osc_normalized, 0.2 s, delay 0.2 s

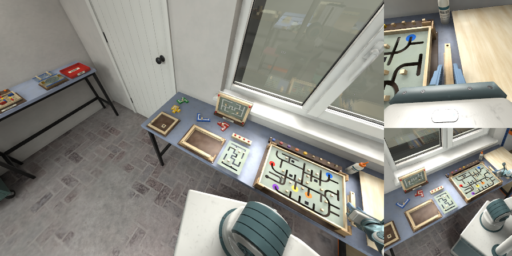R 314 -594 24, 74 -28 -61, -35 -94 0, 26. Base. Camera -2 166 829, 62 14 -78, 22 -98 0

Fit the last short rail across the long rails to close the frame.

[0.000, 0.000, 0.000, 0.000, 0.000, 0.000, 1.00, 0.000, 0.000, 0.000]
